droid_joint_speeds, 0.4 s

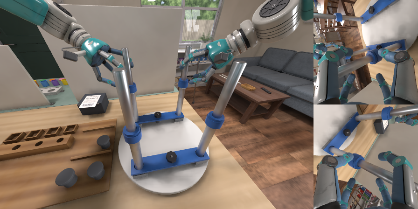R joints 97 64 -123 109 -31 -2 173, 516 -182 1046, 45 61 -66, 84 -4 54, 70, tips 0 -42 123, 42 0 123, 0 42 123, -42 0 123. L joints 95 33 -119 62 2 57 119, 520 54 1046, -23 -72 -65, -54 65 -53, 71, tips 0 42 123, 42 0 123, 0 -42 123, -42 0 123. Torso joints 562. Base. Head -8 36. Camera 162 -12 1172, 80 -11 -59, -14 -99 0

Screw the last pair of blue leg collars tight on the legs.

[-0.16, -0.24, 0.10, -0.23, 0.04, -0.04, -0.02, 0.44, 0.000, 0.000, 0.000, 0.000, 0.000, 0.000, 0.000, 0.000, 0.000, 0.000, 0.000, 0.000, -0.08, -0.17, 0.03, -0.03, 0.00, -0.15, 0.01, 0.44, 0.000, 0.000, 0.000, 0.000, 0.000, 0.000, 0.000, 0.000, 0.000, 0.000, 0.000, 0.000, 0.000, 0.000, 0.000, 0.000, 0.00, 0.00]
